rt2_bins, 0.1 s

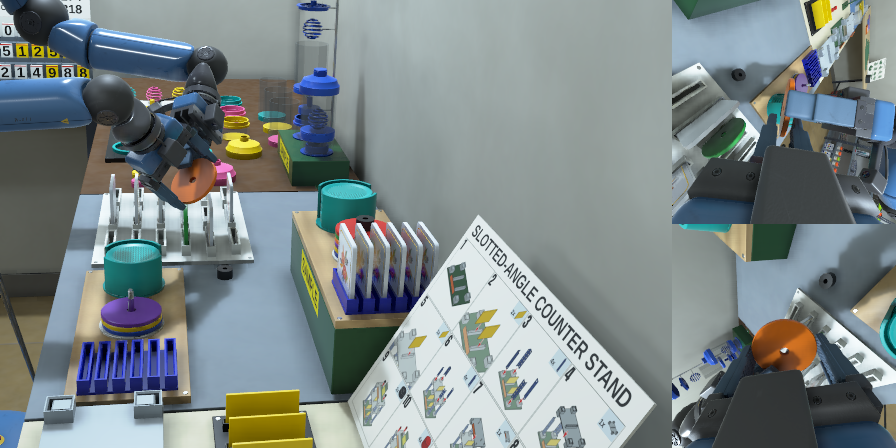R 507 -139 155, 56 44 -71, -56 -43 -71, 87. L 505 -101 166, -18 -77 -61, -55 -44 71, 22. Base. Camera 463 -1539 630, 19 91 -37, 98 -19 5

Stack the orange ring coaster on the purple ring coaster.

0 126 121 126 126 133 124 46 129 134 130 130 123 124 197 128 128 128
